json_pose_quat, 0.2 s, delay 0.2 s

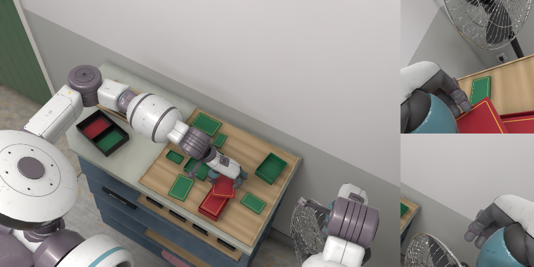R 565 -591 1317, 0 0 -100, 100 0 0, 76, tips 22 10 153, 30 107 155, 6 106 155. L 649 -220 960, 5 3 -100, -51 86 0, 62, tips 21 -17 153, 30 -98 154, 6 -101 155. Base. Camera 6 -549 2267, 47 33 -81, 61 -79 3
{"right": {"position": [0.565, -0.591, 1.317], "rotation": [0.001, 0.707, 0.707, 0.001], "gripper": 0.076, "thumb": [0.022, 0.010, 0.153], "index": [0.030, 0.107, 0.155], "middle": [0.006, 0.106, 0.155]}, "left": {"position": [0.649, -0.220, 0.960], "rotation": [0.029, -0.264, 0.964, 0.006], "gripper": 0.062, "thumb": [0.021, -0.017, 0.153], "index": [0.030, -0.098, 0.154], "middle": [0.006, -0.101, 0.155]}, "base": [0.000, 0.000, 0.000]}

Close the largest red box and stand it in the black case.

{"right": {"index": [0.030, 0.106, 0.155], "middle": [0.006, 0.106, 0.154]}, "left": {"position": [0.612, -0.224, 0.962], "rotation": [0.023, -0.122, 0.992, 0.003], "gripper": 0.047, "thumb": [0.023, -0.037, 0.150], "index": [0.030, -0.089, 0.153], "middle": [0.006, -0.092, 0.153]}}
